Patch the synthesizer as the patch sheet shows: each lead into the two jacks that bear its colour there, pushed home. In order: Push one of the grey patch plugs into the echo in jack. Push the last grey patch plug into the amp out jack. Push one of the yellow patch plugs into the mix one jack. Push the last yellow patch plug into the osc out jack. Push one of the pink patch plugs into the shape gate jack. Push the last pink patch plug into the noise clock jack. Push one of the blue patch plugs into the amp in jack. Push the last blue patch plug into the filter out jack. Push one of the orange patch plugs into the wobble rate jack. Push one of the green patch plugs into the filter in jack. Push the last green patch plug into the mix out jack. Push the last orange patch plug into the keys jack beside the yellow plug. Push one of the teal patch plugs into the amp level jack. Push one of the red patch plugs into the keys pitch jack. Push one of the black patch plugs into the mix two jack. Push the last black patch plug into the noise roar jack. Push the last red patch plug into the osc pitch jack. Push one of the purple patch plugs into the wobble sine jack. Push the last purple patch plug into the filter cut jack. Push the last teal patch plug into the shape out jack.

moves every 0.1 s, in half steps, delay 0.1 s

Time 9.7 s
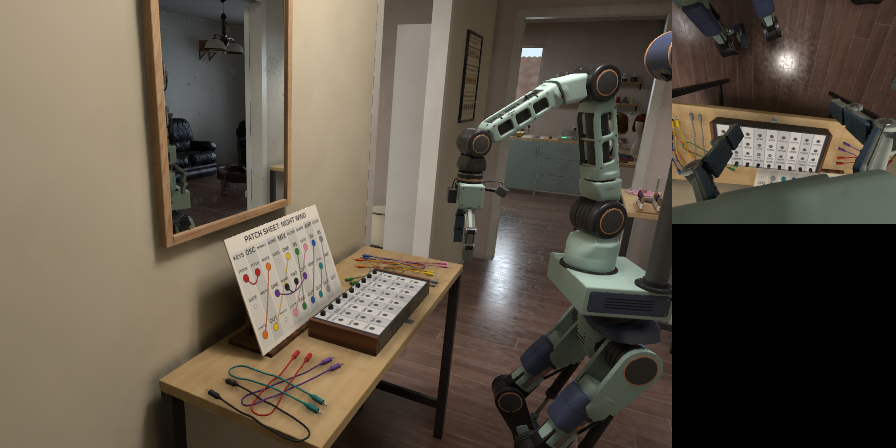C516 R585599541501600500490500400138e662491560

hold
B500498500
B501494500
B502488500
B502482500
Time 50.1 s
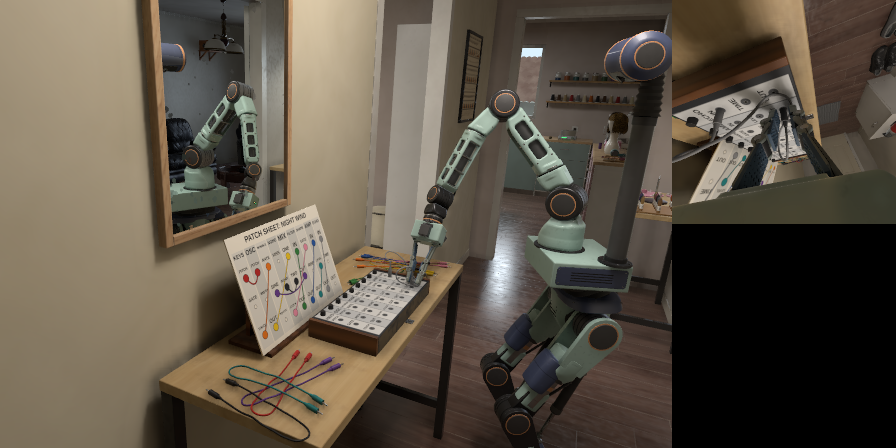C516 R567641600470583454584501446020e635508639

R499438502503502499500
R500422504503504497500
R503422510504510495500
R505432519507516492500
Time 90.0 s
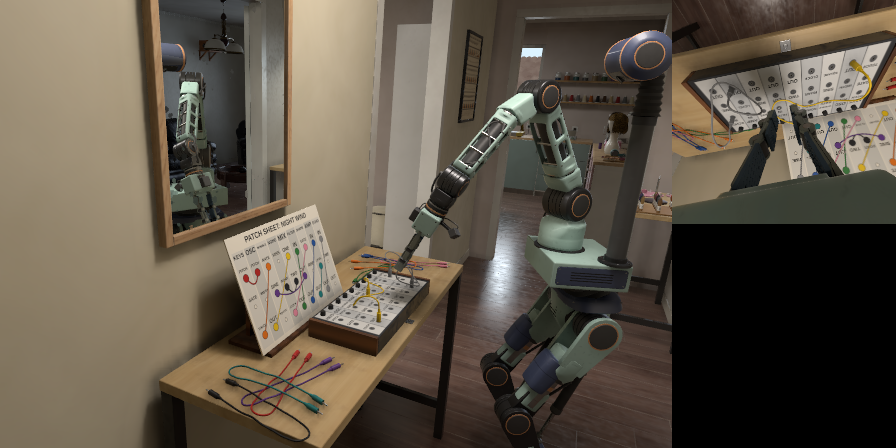C516 R555621580465592514462500408024e642499598

R541500606491494473500
R541502606491494473500
R540504608489494472500e500502568
R540504608491492473500e494506566
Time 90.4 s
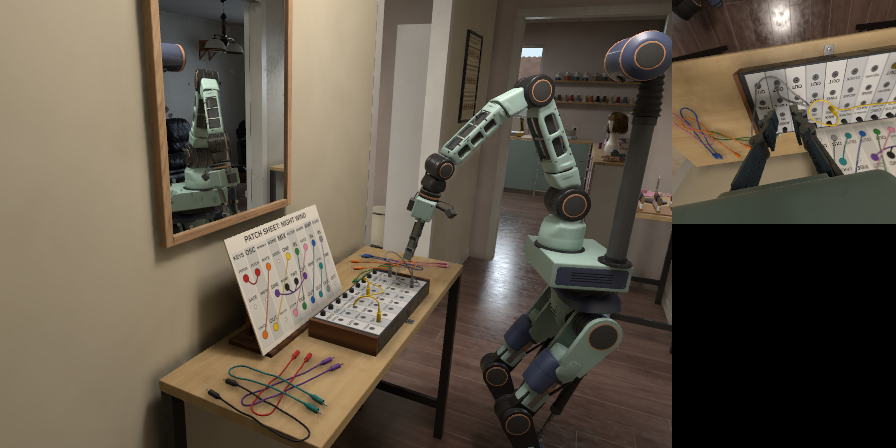C516 R564621603483598506466500406024e643497613

R542508608492492471500
R543510606492494471500
R543512606494494472500
R542514604493492474500
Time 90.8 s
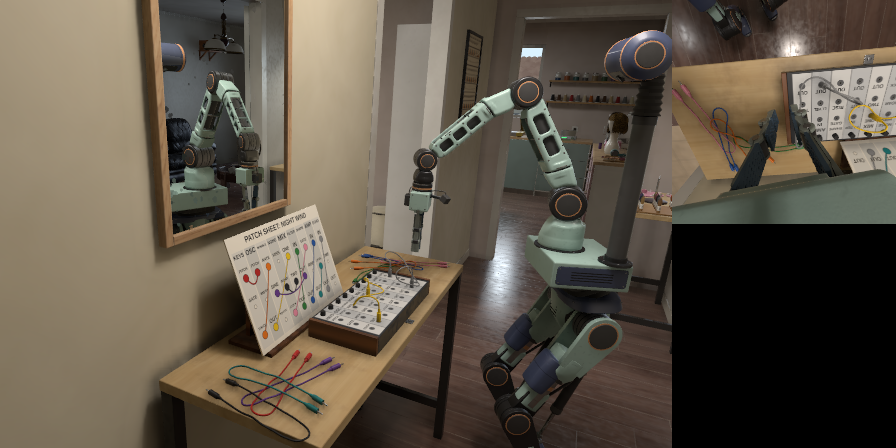C516 R573622626504600498471499404024e640501626

R540518603494492472500
R541522606494494472500
R540526603496494473500
R542530602496494473500
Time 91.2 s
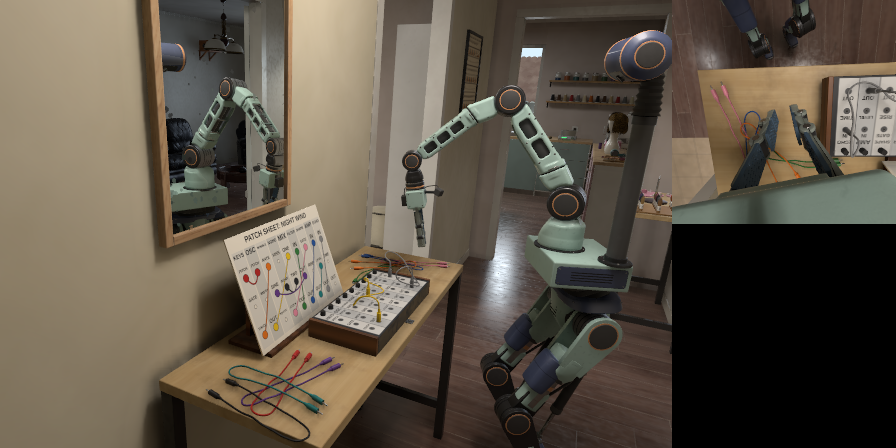C516 R581626648524597493476499403024e633509637

R540538601496494473500
R538542596496492473500
R532546583497492475500
R529550571498494478500
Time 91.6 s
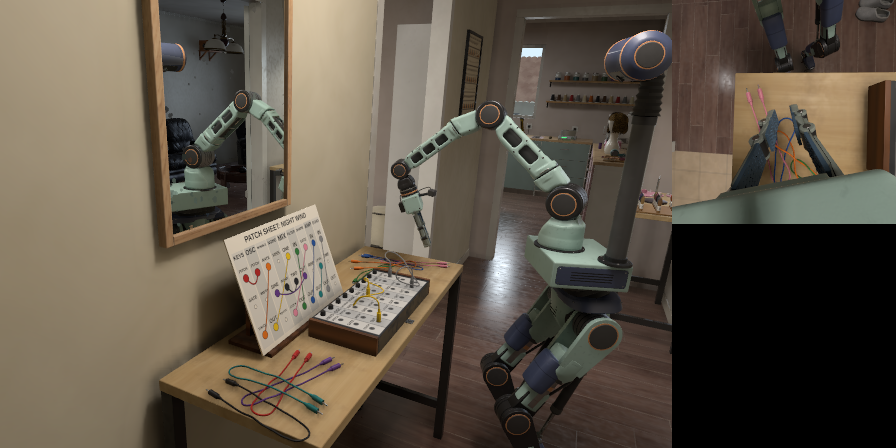C516 R590634670544590490481499402024e624523649

R520542548499496485500
R510530525500498494500
R503514508
hold
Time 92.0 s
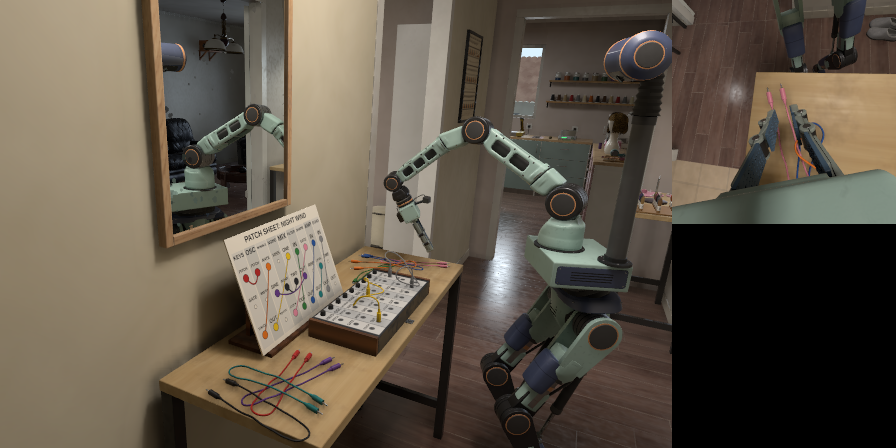C516 R593642679552585490483499401024e620531653

hold
hold
hold
R507506498498500493500
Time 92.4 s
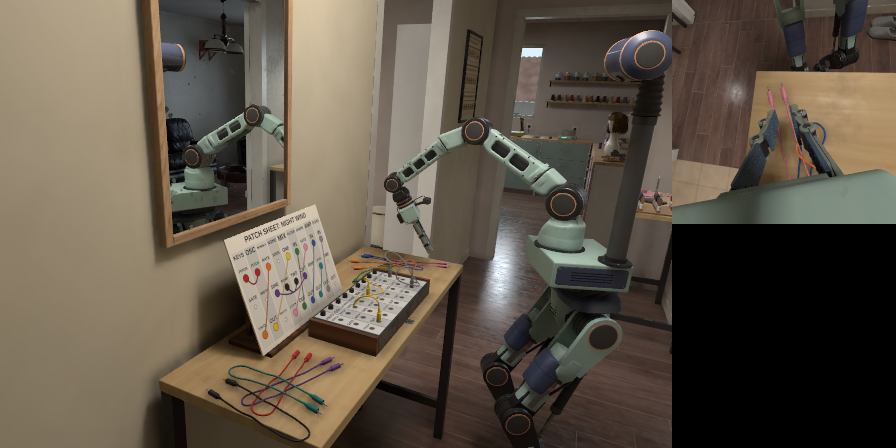C516 R593642679552585491483499401024e620531653

R515512495498500484500
R523522492496500477500
R529524492496500471500
R533528491495502468500
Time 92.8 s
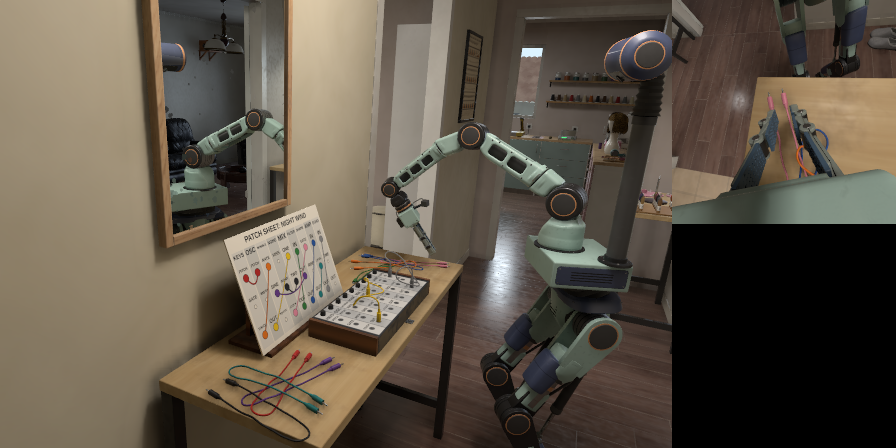C516 R597645678562577489483499401024e614540654

R530528488495502468500
R530528490496500471500
R525528490496500477500
R515530495497500486500
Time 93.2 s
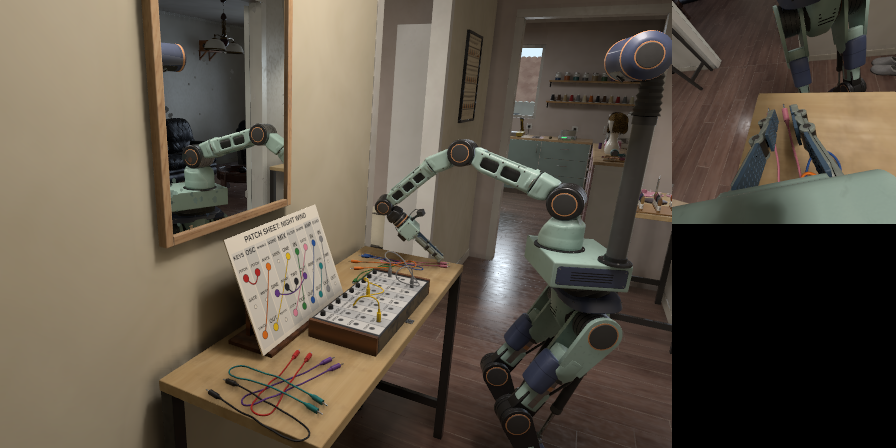C516 R603652675578561486482500402024e608554654

R507530498
R503526499501500498500
R500518500
R500510500
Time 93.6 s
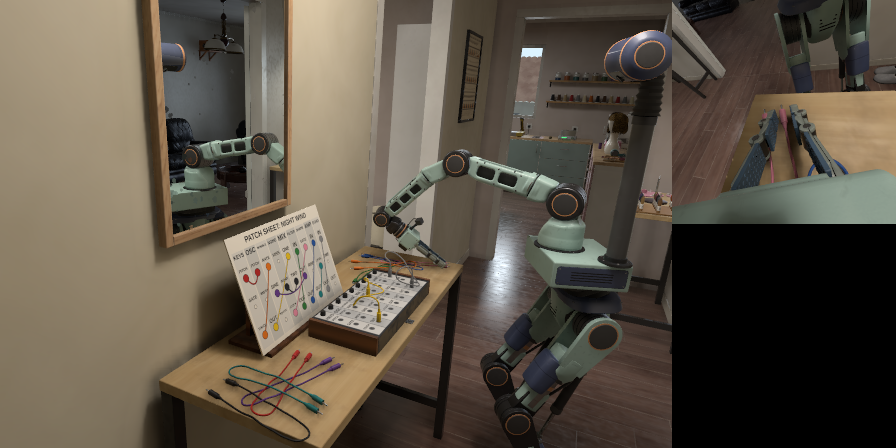C516 R605657675581557485482500402024e607560655

hold
hold
R499504502501500503476
R499502502
hold
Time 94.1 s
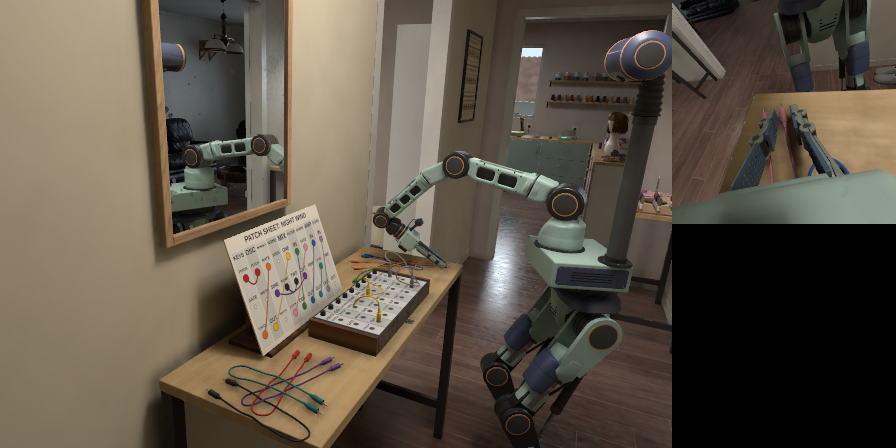C516 R605657675581557485482500402018e607559655

hold
hold
R499486502
R495470502501500503500e511472504
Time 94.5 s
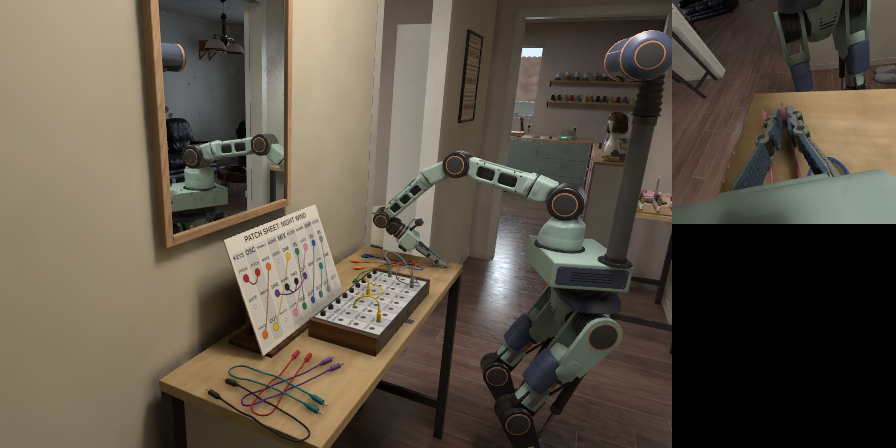C516 R605656675581557485482500402011e607558655

R483454506502502511500
R469448509504504519500
R451448516504506527500
R437450519507506533500
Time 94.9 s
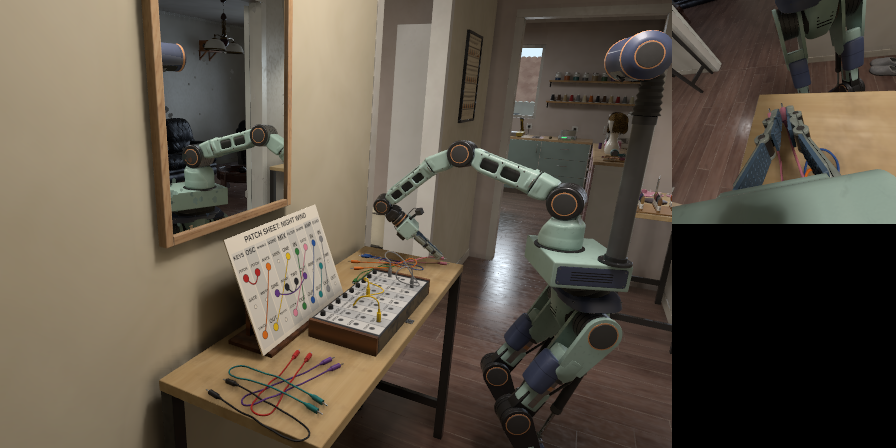C516 R598646677572568485480500402011e611547655

R429450522508506535500
R429450522509506533500
R439452519509504533500
R449452517508504535500
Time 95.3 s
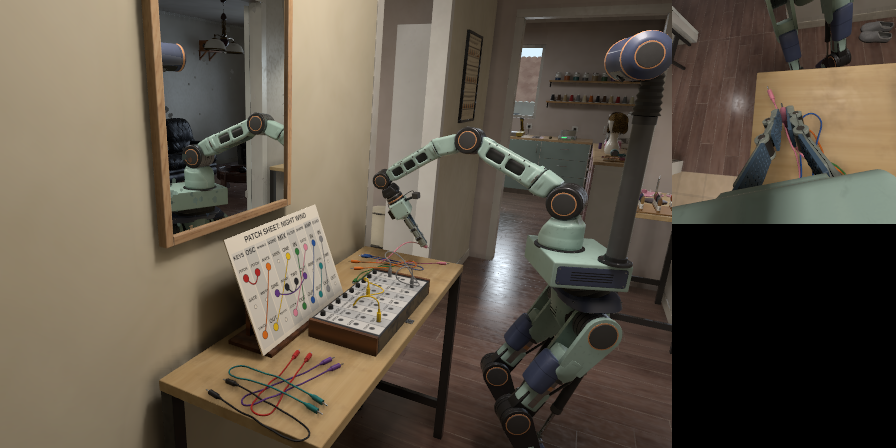C516 R584635682552585487475501403011e617536654

R459452512509504538500
R464454510511502538500
R469452509512502537500
R469450508509502538500
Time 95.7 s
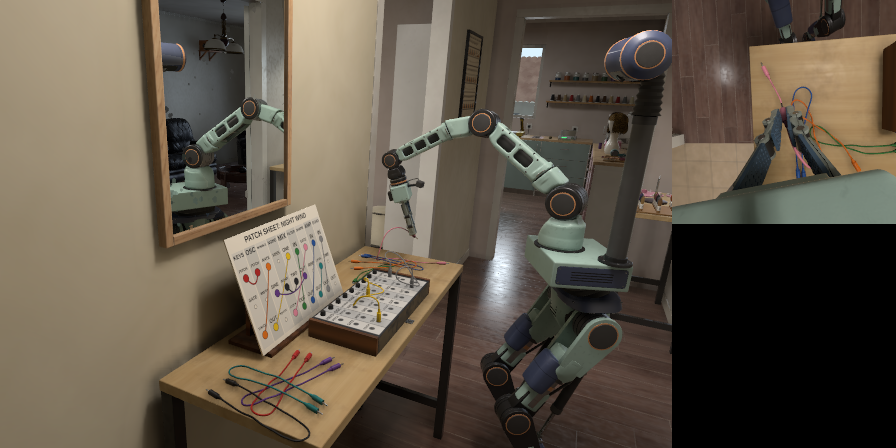C516 R575625684526596494473501404011e628520651

R472448506509502538500
R474442507511502538500
R474430507512504537500
R473420504510504536500
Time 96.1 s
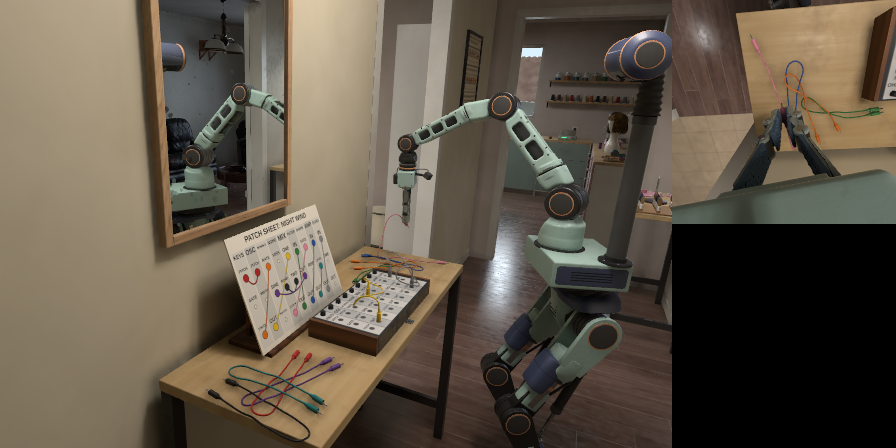C516 R569612685498600501471501404011e641507645

R474406505511502534500
R474394505509502531500
R475390503507504526500
R477392504505504519500
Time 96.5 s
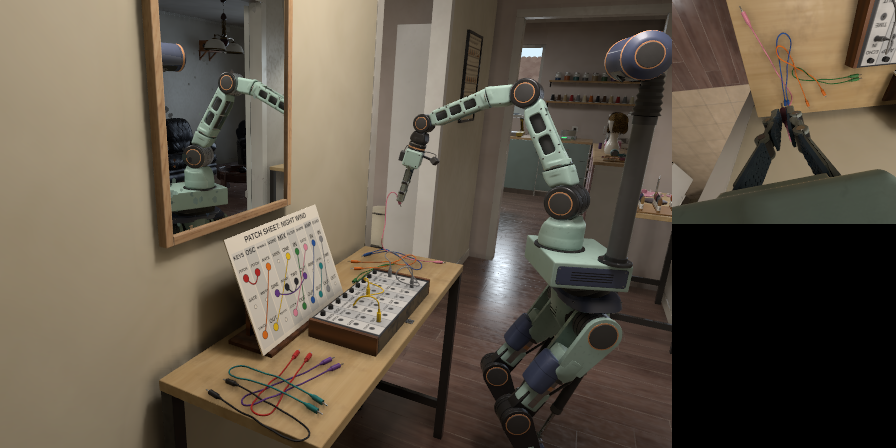C516 R564590686475596508469500405011e653498637

R480388503506502513500
R482388502503502508500
R480390501502504507500
R479396505503504510500
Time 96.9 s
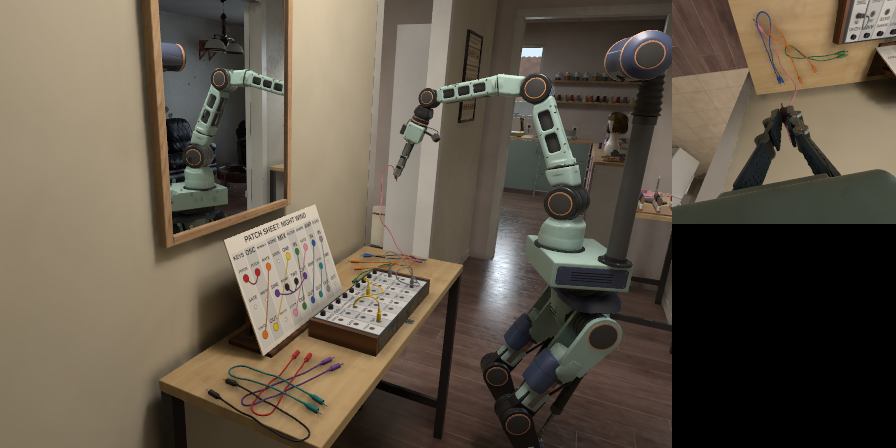C516 R559566687468594512467500406011e657495632

R481414504503502508500
R484434502502500507500
R486450503502500505500
R488460504502502505500
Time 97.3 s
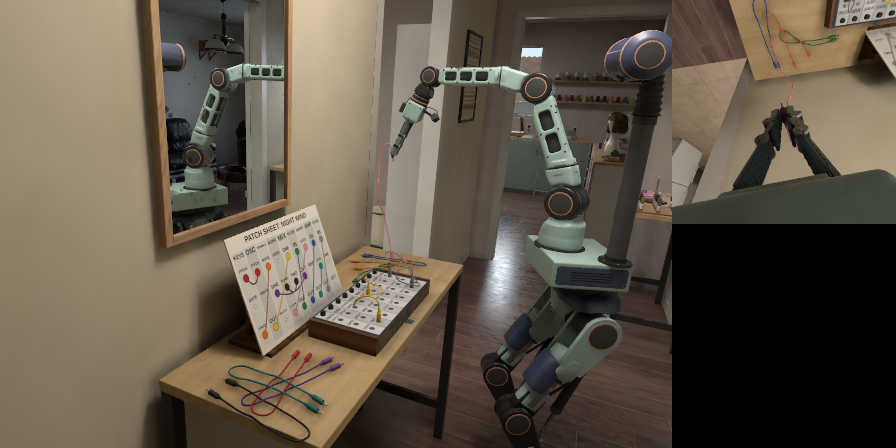C516 R556550687463592514466500406011e656495632

R490470503502502507500
R493480502502500507500
R492468503502500505500
R490454503502502505500
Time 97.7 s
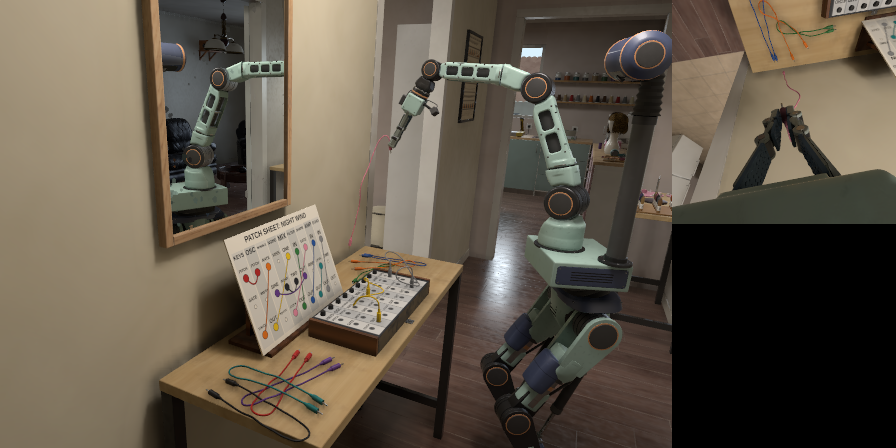C516 R554544688459590515465500406011e656495632

R489452502502502505500
R488456504504500506500
R490470503502500505500
R493482502502500505500
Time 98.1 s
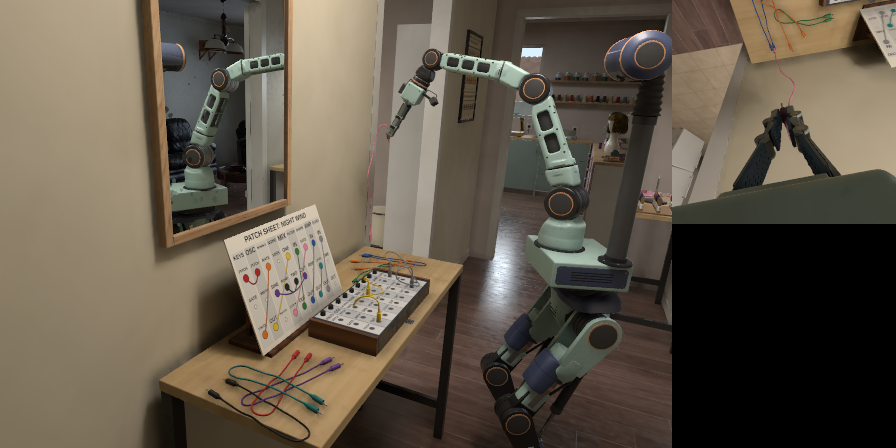C516 R552535689456588517464500407011e655496632

R496492500
R498496499501500503500
hold
hold
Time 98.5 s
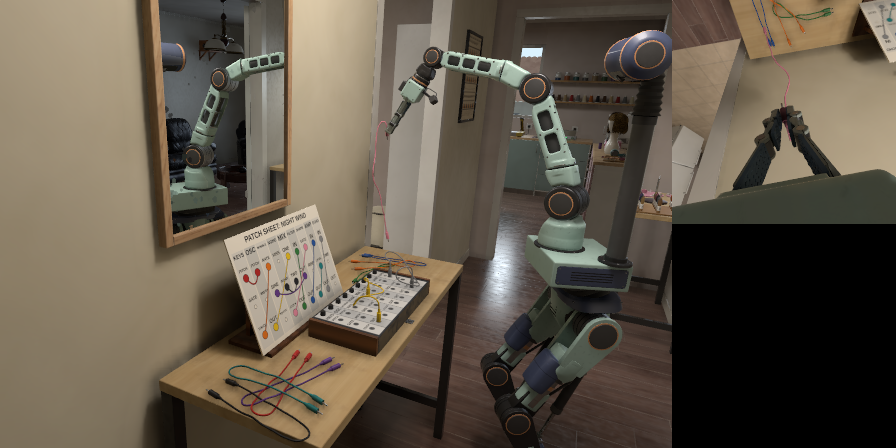C516 R551533689454587518464500407011e656495632

hold
hold
hold
hold
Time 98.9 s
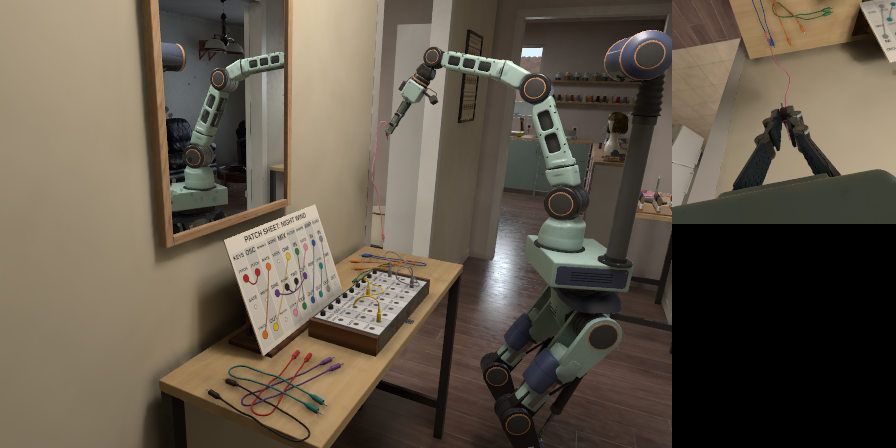C516 R551533689454587518464500407011e656495632

hold
hold
hold
hold
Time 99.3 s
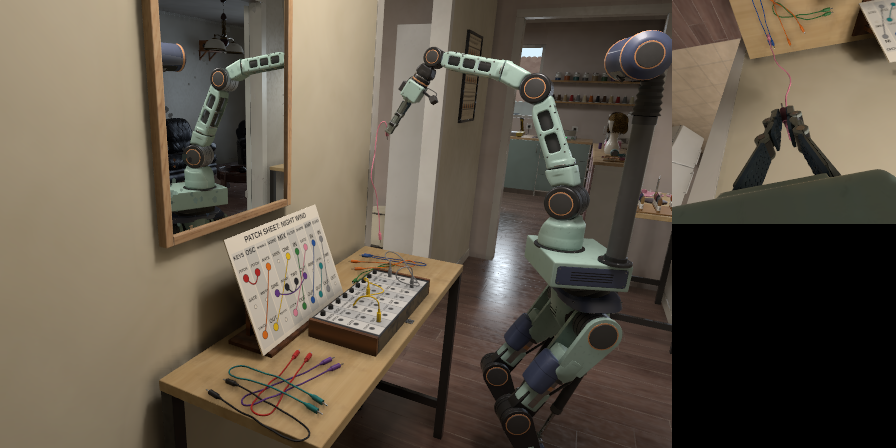C516 R551534689454587518464500407011e656495632

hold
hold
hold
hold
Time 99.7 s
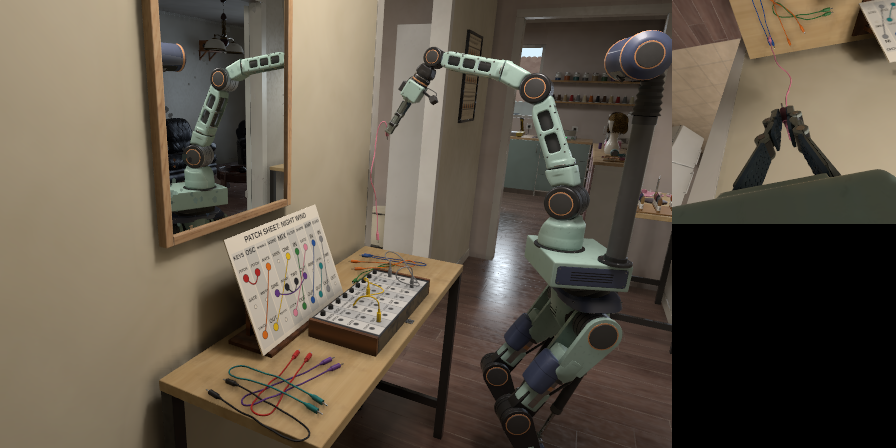C516 R551534689454587518464500407011e656495632

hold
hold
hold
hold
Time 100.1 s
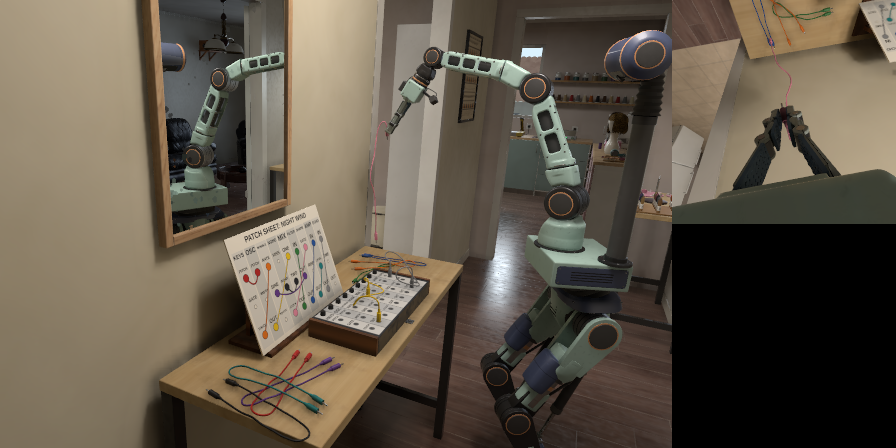C516 R551534689454587518464500407011e656495632

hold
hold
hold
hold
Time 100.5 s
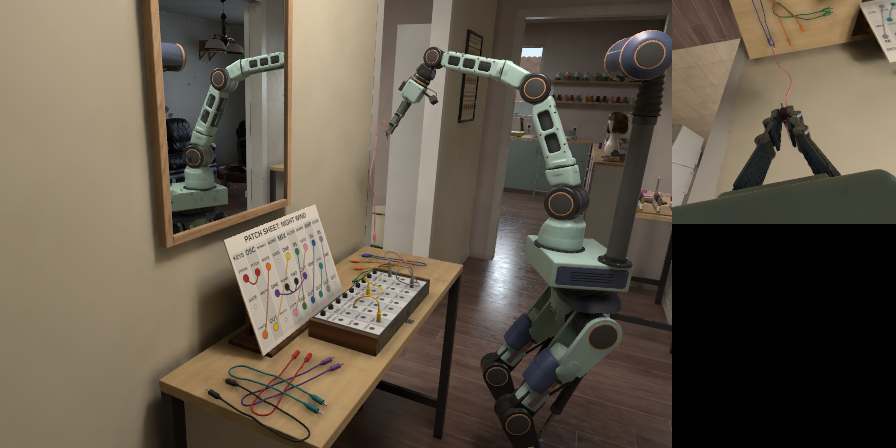C516 R551534689454587518464500407011e656495632

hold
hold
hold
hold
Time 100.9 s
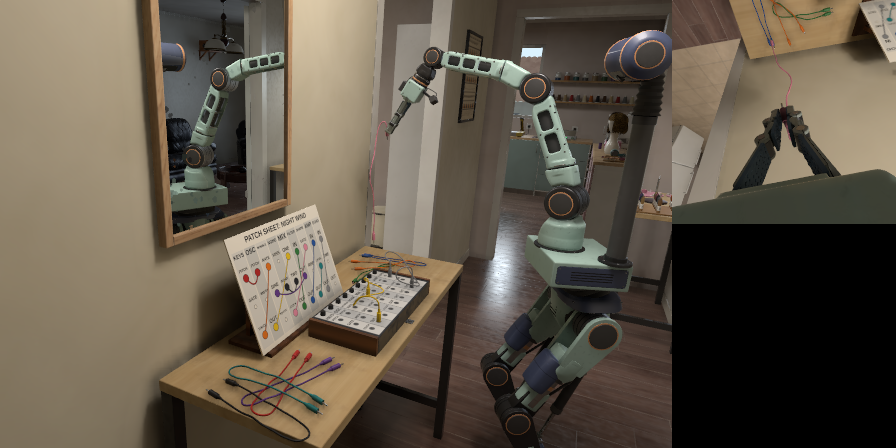C516 R551534689454587518464500407011e656495632

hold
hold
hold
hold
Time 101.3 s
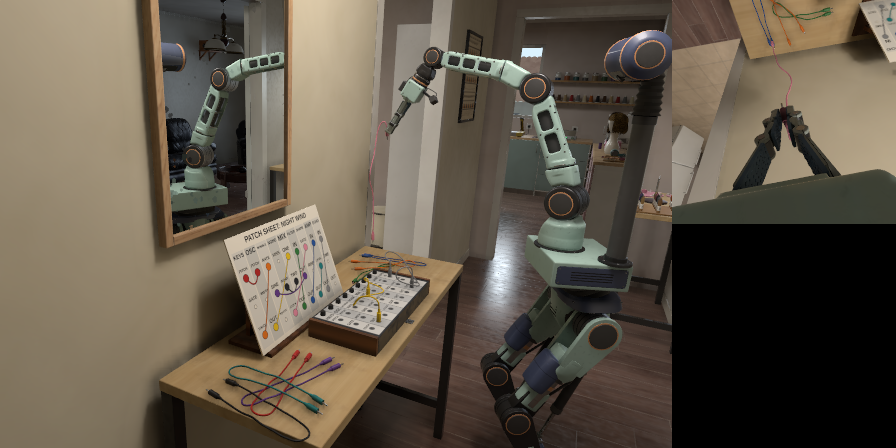C516 R551534689454587518464500407011e656495632

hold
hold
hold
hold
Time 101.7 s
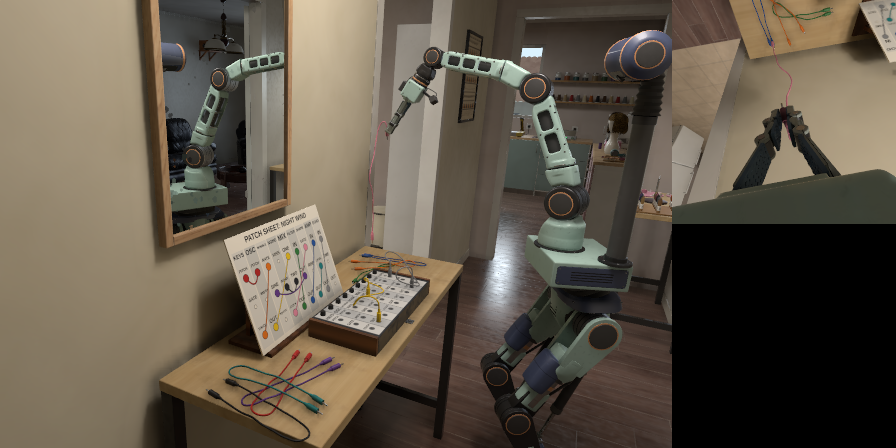C516 R551534689454587518464500407011e656495632

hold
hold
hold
R508500497499500497500
R518502492498500495500
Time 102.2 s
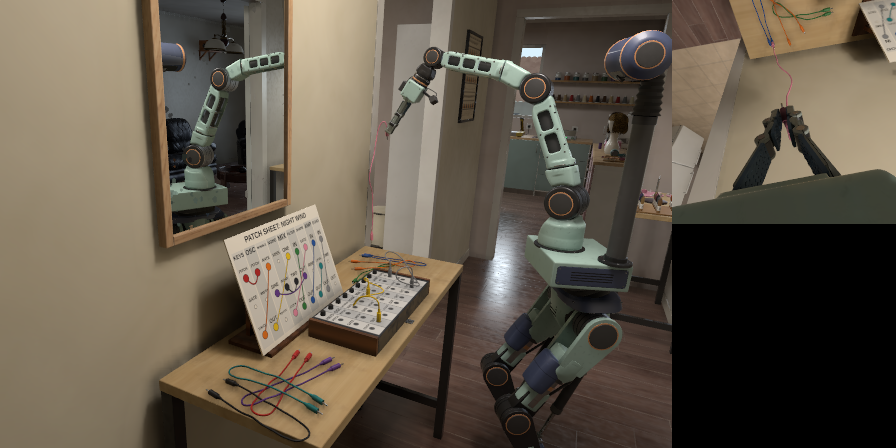C516 R551534688454587518464500407011e656495632

R529504485497500492500
R540508479495500490500
R543508476494500487500
R546506475493500485500
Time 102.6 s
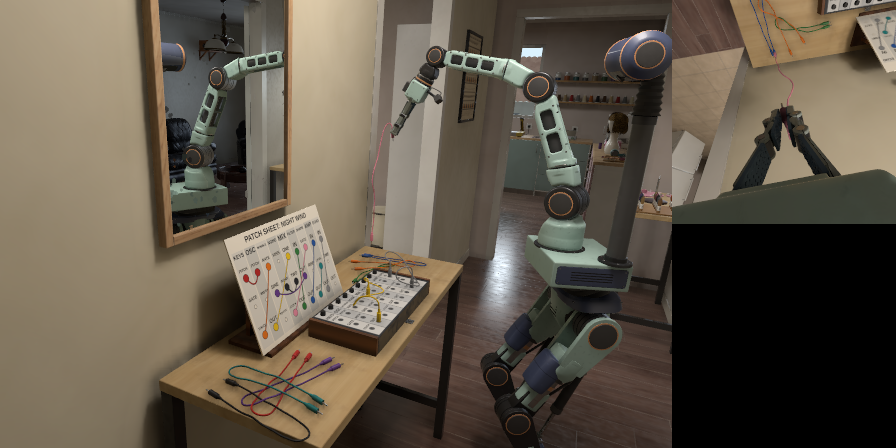C516 R558535685460590516464500407011e659494629

R551508474491500479500
R557512468492500477500
R569516460490500475500
R581518452489500472500
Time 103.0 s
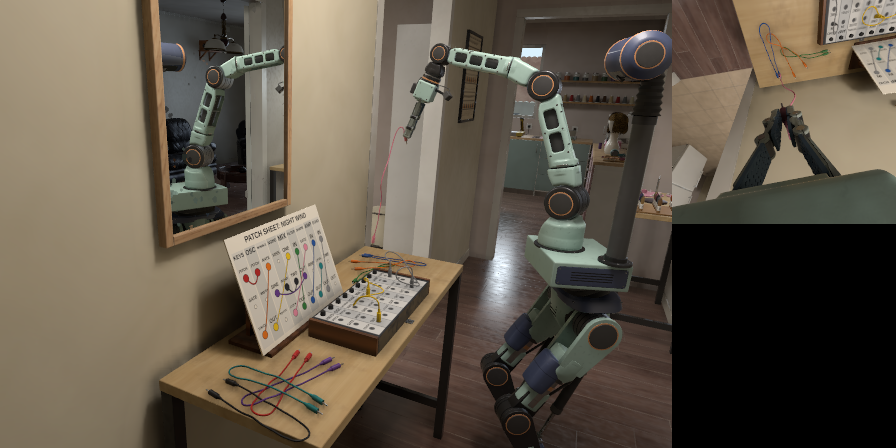C516 R570537679473596510464500407011e661492626

R582520448489500472500
R576524446487500472500
R568526447489500472500
R558526449488500474500
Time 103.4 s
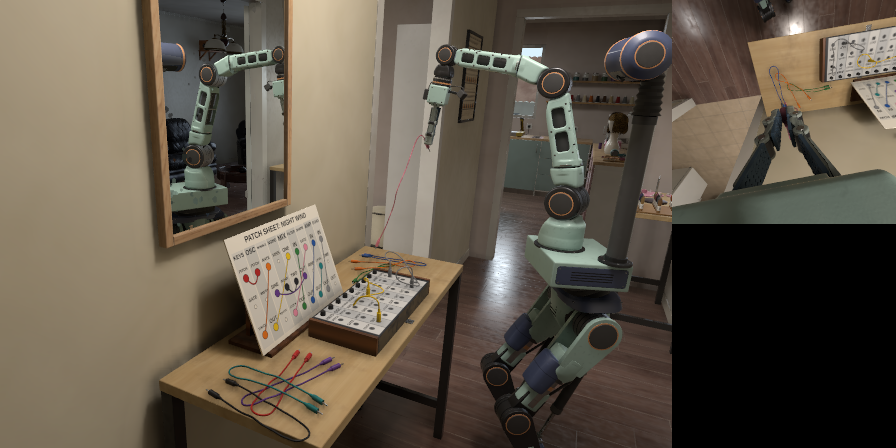C516 R587541667493600503464500407011e666491621

R551526451490502477500
R544526453493502480500
R537528454495500485500
R531530454494500489500
